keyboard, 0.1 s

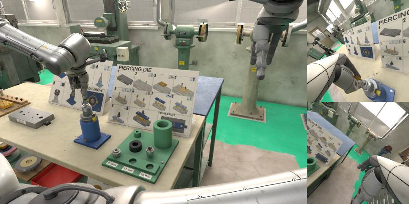R 249 150 488, 0 100 0, 41 0 91, 104, tips 9 -10 133, 25 112 135, 7 113 135, -11 113 131. L -288 331 751, 0 100 0, 51 -1 -86, 1, tips 17 -39 134, 17 -62 136, 7 -49 68, -11 -46 60. Base. Camera 1400, -1 44 90, 100 3 0

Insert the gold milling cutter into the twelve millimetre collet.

L> f2 thumb 0 2 1 index 0 -2 1
